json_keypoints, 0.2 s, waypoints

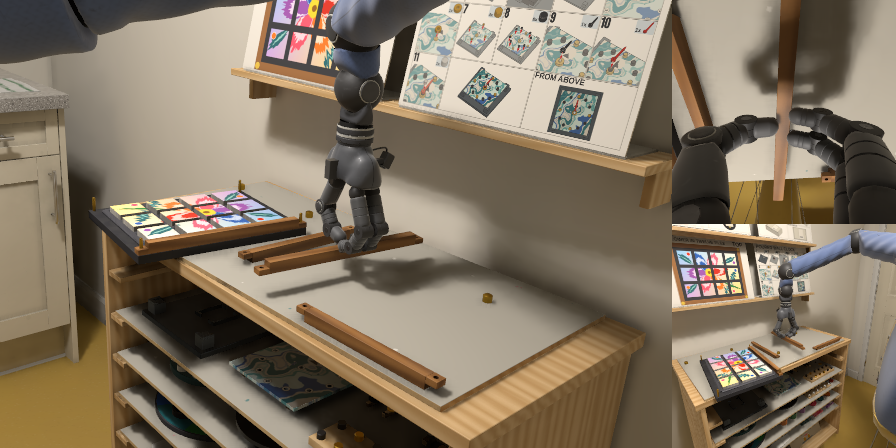R 714 -326 66, 0 1 -100, -37 -93 0, 10, tips 0 -18 159, 15 15 161, -15 15 160. Base. Camera -246 -902 493, 80 50 -33, 55 -83 7
{"arm": {"points": [714.2, -326.8, 186.1, 719.3, -311.8, 66.2, 708.1, -340.2, 66.0], "thumb": [0.0, -18.1, 158.9], "index": [15.2, 14.8, 160.6], "middle": [-15.2, 14.9, 160.4]}, "base": [0.0, 0.0, 0.000]}

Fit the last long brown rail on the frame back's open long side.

{"arm": {"points": [721.4, -279.5, 201.8, 724.2, -269.7, 81.8, 716.8, -288.3, 81.8], "thumb": [0.0, -10.2, 154.9], "index": [15.2, 7.8, 157.5], "middle": [-15.2, 7.9, 157.3]}}
